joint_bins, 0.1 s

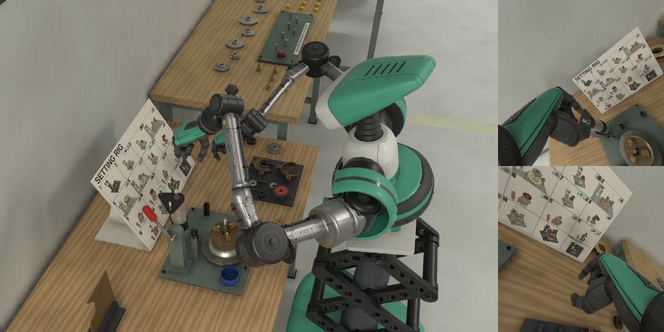R joints 111 46 -108 119 52 -75 92, 527 -122 100, 2 0 -100, 98 -19 1, 18, tips 15 23 124, 15 69 125, 6 43 73, -10 40 66, -21 39 59. L joints 113 53 -60 107 78 -103 49, 507 200 391, 0 0 -100, -100 1 0, 15, tips 15 -26 124, 15 -68 125, 6 -43 74, -10 -40 66, -21 -38 60. Torso joints 184. Base. Camera 88 1183 1321, 19 -71 -67, -96 -27 1

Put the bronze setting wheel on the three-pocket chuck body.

128 131 126 112 133 143 109 61 128 128 128 128 128 128 128 128 128 128 128 128 128 128 128 128 128 128 128 128 128 128 40 128 128 128 128 128 128 128 128 128 128 128 128 128 128 128 128 128 128 128
